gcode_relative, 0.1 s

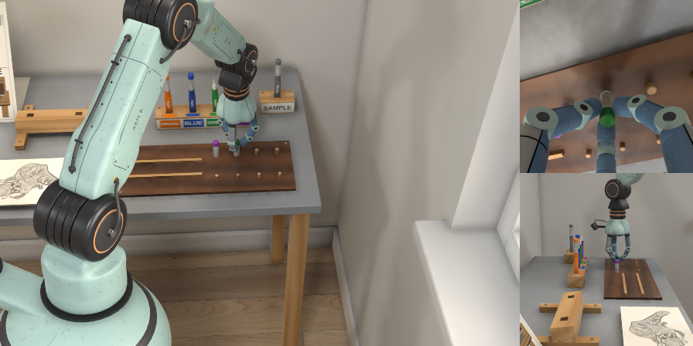R 501 -36 849, -1 1 -100, -31 -95 0, 13, tips 0 -13 147, 13 7 147, -13 7 147. Base. Camera -658 -606 2015, 65 29 -70, 41 -91 1

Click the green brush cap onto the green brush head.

G91 G1 X0.0 Y0.0 Z0.0 A0.0 B0.0 C0.0 S0.0
M100 (thumb) 0.0 1.8 -1.3
M100 (index) -1.8 -0.6 -1.8
M100 (middle) 1.9 -1.0 -1.8
